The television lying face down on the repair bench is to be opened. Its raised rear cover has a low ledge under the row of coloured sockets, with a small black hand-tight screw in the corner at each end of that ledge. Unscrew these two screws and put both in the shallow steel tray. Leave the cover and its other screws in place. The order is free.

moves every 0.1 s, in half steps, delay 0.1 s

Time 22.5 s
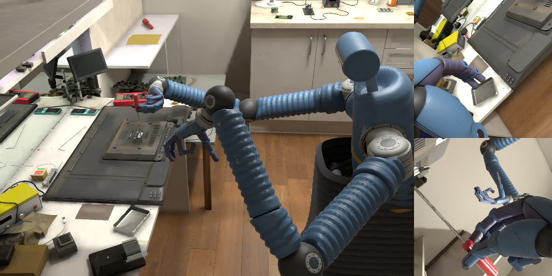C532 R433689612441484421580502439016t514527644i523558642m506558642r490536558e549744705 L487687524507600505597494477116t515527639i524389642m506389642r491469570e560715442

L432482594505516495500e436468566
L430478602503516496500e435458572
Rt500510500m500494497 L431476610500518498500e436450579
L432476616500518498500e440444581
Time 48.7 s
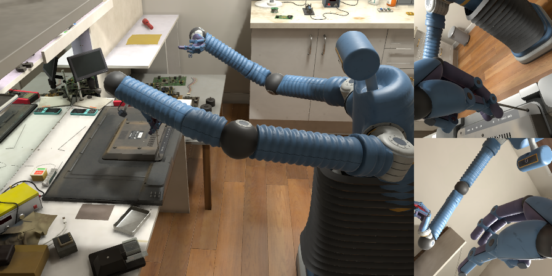C532 R473669721440486421580500440035t515517644i524566642m507566642r492532570e589733759 L447702588495599516405500470000t514453643i523463640m505455642r491464558e527667510

L506504491500466500500e505502468
L506504491500462500500e506506463
L508504491500460500500e509506457
L507504493500460500500e513500458
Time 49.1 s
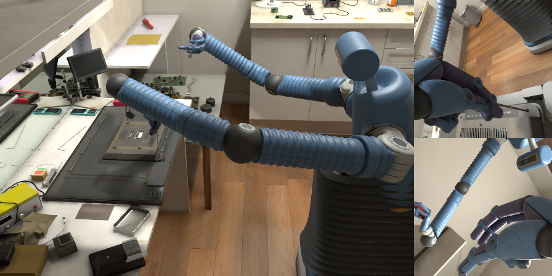C532 R473670721440486421580500439035t515517644i524566642m507566642r492532570e589734760 L448702587492599514414500449000t514453643i523463640m505455642r491464558e530666501

L509506493500460500500
L507506493500462500500
L505506495500466500500
L505506495500480500500
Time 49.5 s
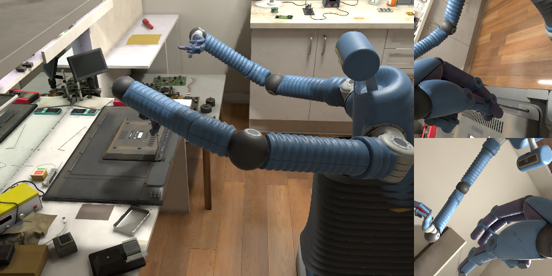C532 R473670721440486421580500440035t515517644i524566642m507566642r492532570e589734759 L449702585488599511431500427000t514453643i523463640m505455642r491464558e533664492

L505506497500492500500
R502496498
hold
hold
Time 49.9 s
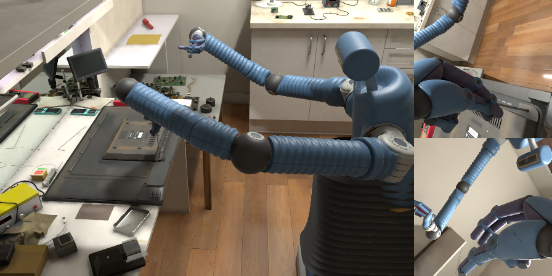C532 R473670721440486421580500440035t515517644i524566642m507566642r492532570e589734760 L449703585488599511436501423000t514453643i523463640m505455642r491464558e534664490

L505510495500478500500e504500487
L507518493500458500500e514494466
L512524492500448500500e522492453
R501496496 L509530493498446500500t504472491m499519490e521494457
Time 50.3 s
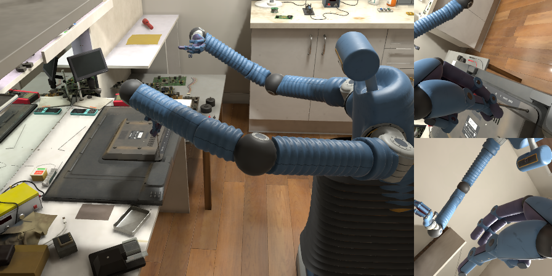C532 R474669721440486421580500440035t515517644i524566642m507566642r492532570e589734760 L450703585485599509455501410000t514453643i523463640m505455642r491464558e538662483

L509530495498446500500e522486463
R498498498 L509530497496446499500e523478471
L511530496496446499500e524470478
L511530498496444497500e522464487
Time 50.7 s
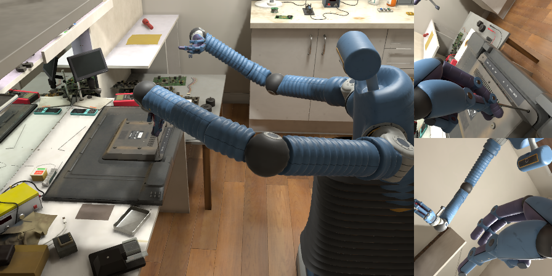C532 R474670721440486421580500440035t515517644i524566642m507566642r492532570e589734759 L452703584483598503492502400000t515452643i523463641m506455642r491464558e544655475

L511530496496444497500e523456496
L511528498494446497500e523444508
L512528500494446497500e523436520
R500494498 L512528502494444497500e523430532
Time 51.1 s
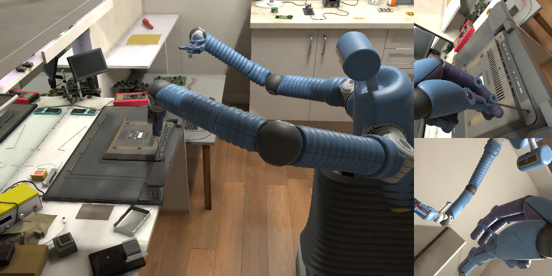C532 R474669721440486421580500440035t515517644i524566642m507566642r492532570e589734759 L454703584483598497530502405000t515452643i523463641m506455642r491464558e551643474

L510528500497444495500e516442535
L510528502497444495500e509458534
L510528504497444495500e498474534
L510528504497446495500e492484535
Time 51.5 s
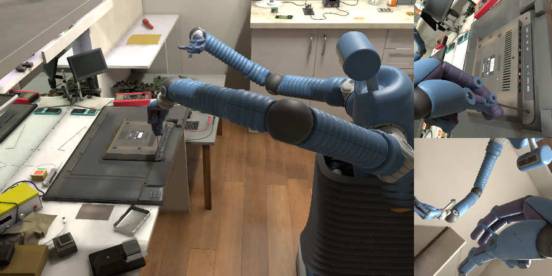C532 R474669721440486421580500440035t515517644i524566642m507566642r492532570e588734759 L455703585485599491564503423000t516452643i523462641m506455642r491464558e556632478

L509530506497446495500e484496536
L509530506497446495500e476508535
L507528507497444495500e468520533
L505528507497444493500e464526537
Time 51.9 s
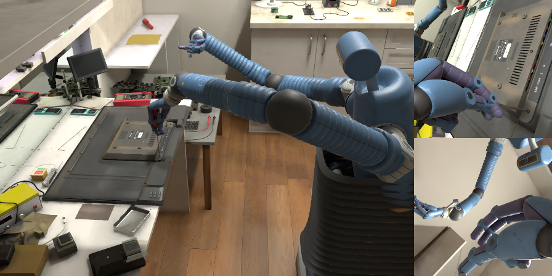C532 R474669721440486421580500439035t515517644i524566642m507566642r492532570e588734759 L457703587490599487588503453000t516452643i523462641m506455642r491464558e554630483

L505528507499446494500
L505530507499446494500
L505530509499446494500e468510558
L502528511499442494500e462520561
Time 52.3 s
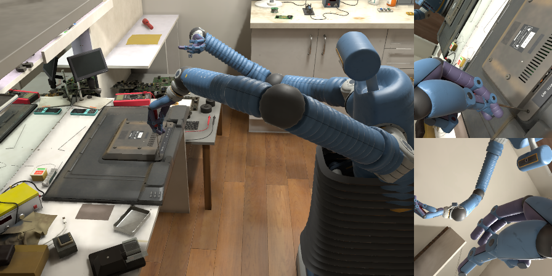C532 R474669721440486421580500440035t515517644i524566642m507566642r492532570e588734759 L457703589496599484599503489000t516452643i524462641m506455642r491464558e551629491

L498524512501424494500e465506587
L496518513501404494500e468494620
L493512517501394494500e466502632
L489506514501392494500e465516628
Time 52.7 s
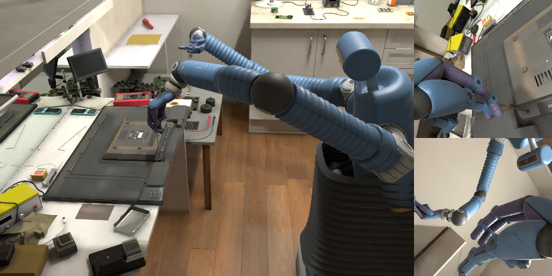C532 R473670721440486421580500439035t515517644i524566642m507566642r492532570e588734759 L457703591507599485587501549000t516452643i524462641m506455642r491464558e546627511

L488506512503392496500e450552607
L487506508502392498500e448568595
L483506503502392498500e452572591
L484508501502394498500e460564593
